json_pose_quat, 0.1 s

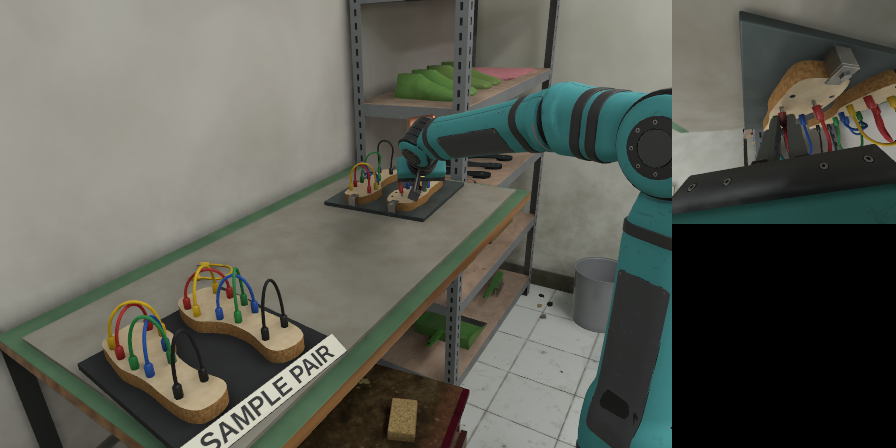R 595 -406 69, 36 -63 -69, 87 50 0, 11. Camera 47 670 490, 56 -73 -39, -81 -58 -6
{"arm": {"position": [0.595, -0.406, 0.069], "rotation": [0.340, 0.459, 0.796, -0.198], "gripper": 0.011}}

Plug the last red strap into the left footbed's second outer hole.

{"arm": {"position": [0.593, -0.402, 0.068], "rotation": [0.339, 0.460, 0.796, -0.198], "gripper": 0.009}}
